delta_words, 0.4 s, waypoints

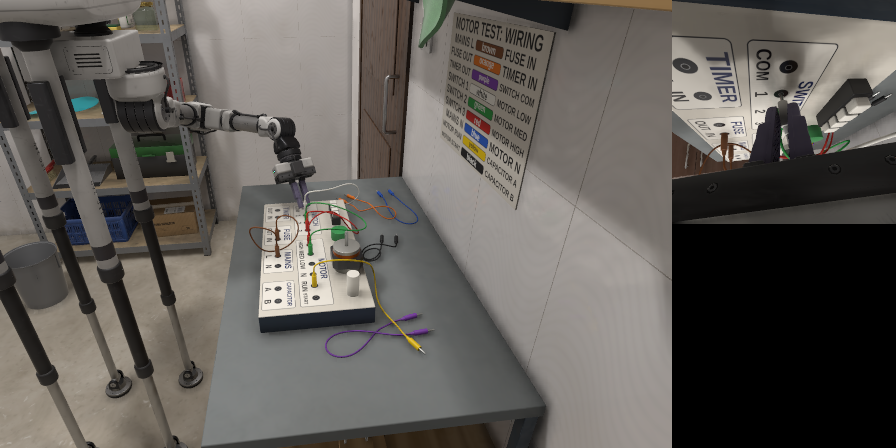R -98 556 1091, 28 80 -53, 89 -1 46, 10. Base. Camera 636, -1 50 87, 100 1 0

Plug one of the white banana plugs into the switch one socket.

R down 7 tipaway 0 close 9 B500500500
